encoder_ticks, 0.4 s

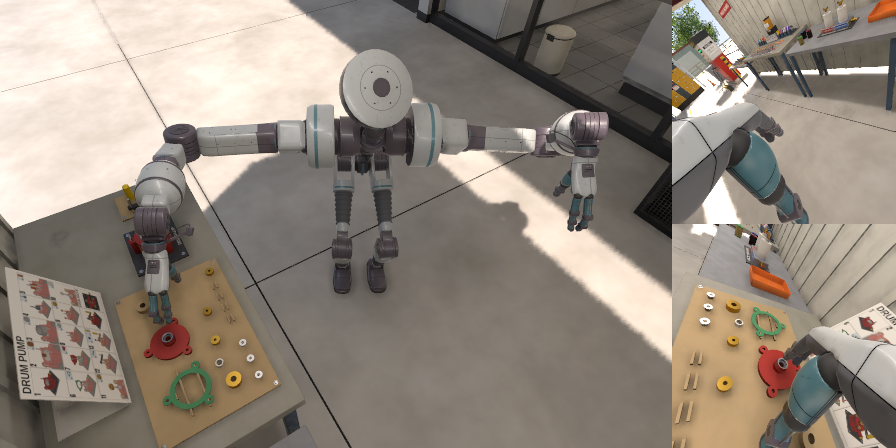R joints -5 92 51 97 85 -62 12, 700 -648 99, 0 0 -100, 100 -5 0, 119, tips 21 -14 152, 33 128 154, 9 131 155. L joints 8 79 72 118 89 -97 18, 508 568 259, 0 0 -100, -100 0 0, 119, tips 21 14 152, 30 -130 154, 6 -130 154. Torso joints 269. Base. Camera 1401 -158 1230, -66 1 -75, 2 100 0
1987,3090,2628,3150,3010,1339,2189,119,21,-14,152,33,128,154,9,131,155,2142,2944,2862,3393,3055,941,2247,119,21,14,152,30,-130,154,6,-130,154,269,0,0,2048

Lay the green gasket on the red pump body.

1877,3243,2623,3072,2986,1441,2363,119,21,-14,152,33,130,154,9,131,154,2140,2942,2860,3394,3054,944,2247,119,21,14,152,30,-130,154,6,-130,154,271,0,0,2048
